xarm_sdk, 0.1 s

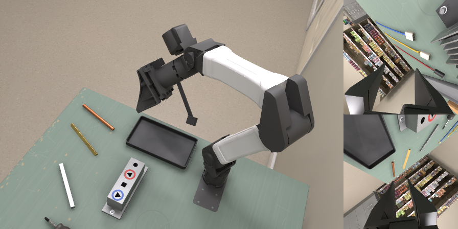R 310 -343 127, 67 30 -68, 8 88 47, 34. L 285 322 115, 83 -26 -50, -12 78 -61, 75. Camera 132 216 845, 11 -62 -78, -93 -34 15
right.set_servo_cartesian([309.8, -343.1, 127.1, 145.4, 34.3, 153.6])
right.set_gripper_position(384)
left.set_servo_cartesian([284.8, 322.3, 115.3, -129.2, 38.1, -134.1])
left.set_gripper_position(850)

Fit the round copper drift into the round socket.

right.set_servo_cartesian([337.1, -330.0, 117.8, 152.6, 31.8, 158.4])
